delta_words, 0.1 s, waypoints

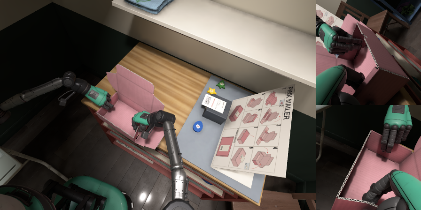R -55 756 291, -14 98 -16, -79 -1 61, 0, tips 14 40 123, 23 50 124, 8 55 126, -10 43 56, -19 34 70. L -226 749 423, 25 94 25, -83 7 55, 4, tips 15 -44 121, 23 -63 123, 6 -63 123, -10 -41 57, -22 -41 52. Base. Camera 1640, 5 87 50, 100 -6 0

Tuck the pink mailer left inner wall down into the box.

R down 1 tipaway 0 open 1t505519492i498494497m498490495r500499501l501500500 L right 1 near 1 tipnear 2 tipright 2 close 3t504475486i499513496m499513496r500499499l500500499 B500500499
